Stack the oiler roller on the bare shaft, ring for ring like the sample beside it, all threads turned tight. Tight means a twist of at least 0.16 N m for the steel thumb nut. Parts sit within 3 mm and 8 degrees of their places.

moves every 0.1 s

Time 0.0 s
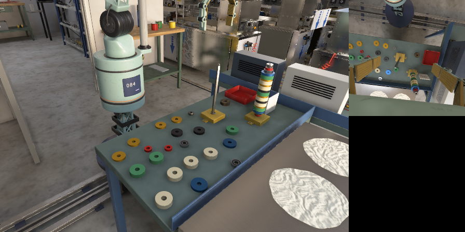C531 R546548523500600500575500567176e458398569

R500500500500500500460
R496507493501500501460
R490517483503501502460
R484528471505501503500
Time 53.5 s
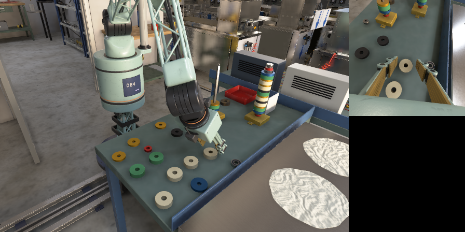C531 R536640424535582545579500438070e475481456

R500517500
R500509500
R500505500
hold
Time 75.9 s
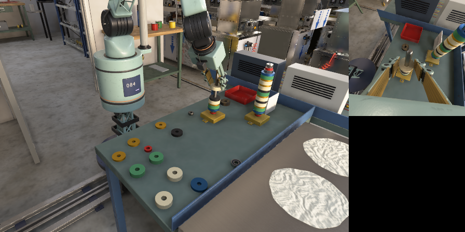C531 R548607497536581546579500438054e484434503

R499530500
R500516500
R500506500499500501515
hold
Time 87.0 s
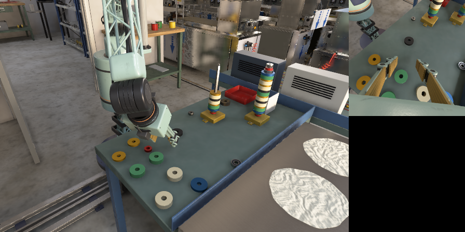C531 R487633423520581555594500466070e452475451

R481510477498497501500
R490506487
R497503495
hold
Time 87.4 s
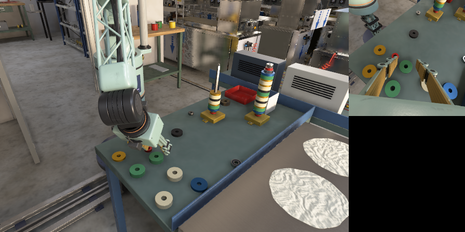C531 R482636417518581555595500468070e449480448

hold
hold
R500510500
R500519500
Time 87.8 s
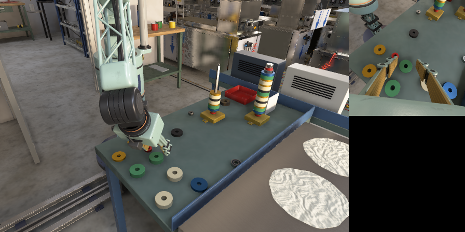C531 R482637416518582554595500468070e450480448

R500523500
R500517499
R500510499
R500505500
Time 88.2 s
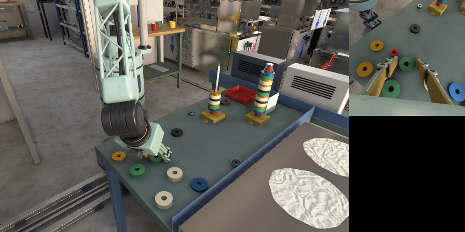C531 R482644416518582555595500468070e450486445

hold
R500500500499500500475
hold
hold
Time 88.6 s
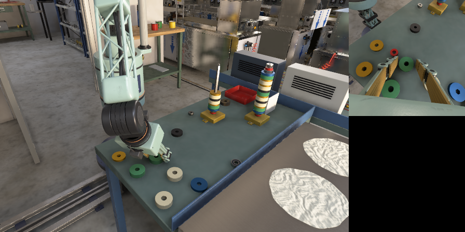C531 R482645416518582554595500468063e450486446

hold
hold
hold
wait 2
R502485502
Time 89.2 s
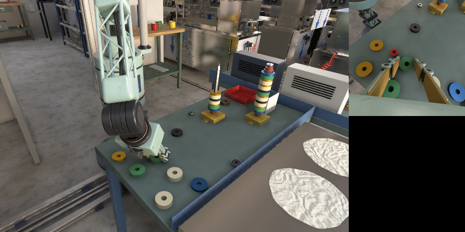C531 R482645416518582554595500468054e450486446

R505471506
R513461516500502500500
R521463527501503500500
R527465533502504500500
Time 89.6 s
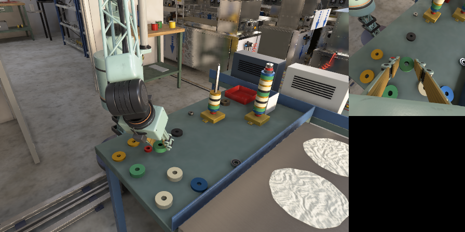C531 R487631422520583553594500466054e452473453

R528465535502505500500
R529466535502505500500
R529466536502505499500
R529466535502504499500
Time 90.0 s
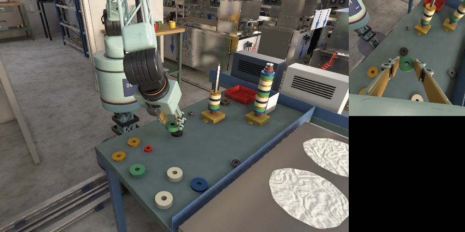C531 R499618436523583551591500459054e457457465

R528466535502505499500
R529465535502505499500
R529466536502505499500
R529466535502504499500
